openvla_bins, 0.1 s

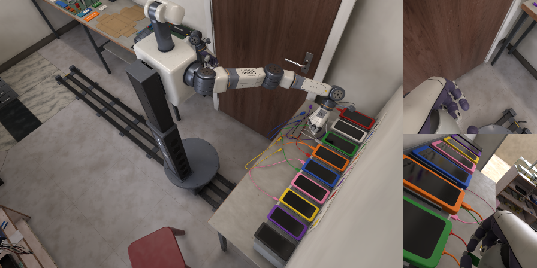R 606 -8 1341, 9 64 77, -72 57 -39, 2, tips 20 32 108, 19 54 109, 6 44 65, -10 43 57, -22 41 52. L 63 -411 1642, 2 96 26, -81 17 -57, 14, tips 17 -26 106, 17 -67 108, 7 -43 74, -10 -40 66, -21 -39 60. Base. Camera 2104, -10 -54 -84

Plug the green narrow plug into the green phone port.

121 122 125 128 128 128 0 127 127 128 128 128 128 128 128 128 128 128 128 128 128 128 128 128 128 128 128 128 39 128 128 128 128 128 128 128 128 128 128 128 128 128 128 128 128 128 128
